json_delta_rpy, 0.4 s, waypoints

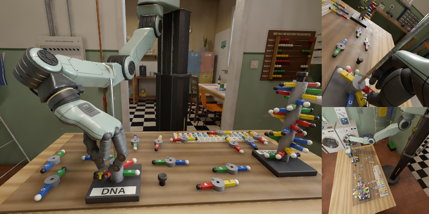R 594 433 103, -2 4 -100, -53 84 5, 17, tips 20 39 148, 31 75 149, 8 75 149, -13 51 68. Base. Camera 742 772 342, -68 -69 -26, -72 70 1

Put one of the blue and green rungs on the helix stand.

{"arm": {"position": {"x": 57.5, "y": -69.9, "z": 10.0}, "grip": 0.26, "thumb": {"thumb_x": 0.1, "thumb_y": -7.5, "thumb_z": 0.0}, "index": {"index_x": 0.0, "index_y": 4.9, "index_z": 0.1}, "middle": {"middle_x": 0.0, "middle_y": 5.3, "middle_z": 0.1}, "ring": {"ring_x": 0.1, "ring_y": -2.5, "ring_z": 11.0}}, "base": {"forward": 0.2, "left": 0.0, "turn_left": 0.0}}
